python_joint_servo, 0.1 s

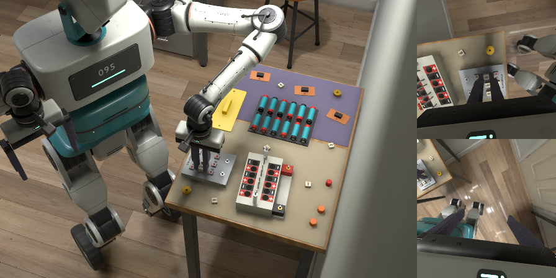R joints 128 63 -83 131 -49 107 -105, 259 -240 293, 0 0 -100, 0 -100 0, 128. L joints 102 39 -113 123 90 -72 27, 359 140 47, 0 0 -100, -82 -57 0, 17. Torso joints 348. Base. Camera 1114 -363 1384, -49 35 -80, 59 80 -2
right.servo_j([2.235, 1.104, -1.457, 2.284, -0.855, 1.874, -1.829])
right.gripper.move(0.128)
left.servo_j([1.786, 0.674, -1.969, 2.140, 1.571, -1.260, 0.466])
left.gripper.move(0.017)
torso.move(0.348)
base.move(0.000, 0.000, 0.000)

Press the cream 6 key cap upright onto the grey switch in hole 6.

left.servo_j([1.766, 0.671, -1.980, 2.136, 1.546, -1.246, 0.471])
left.gripper.move(0.000)
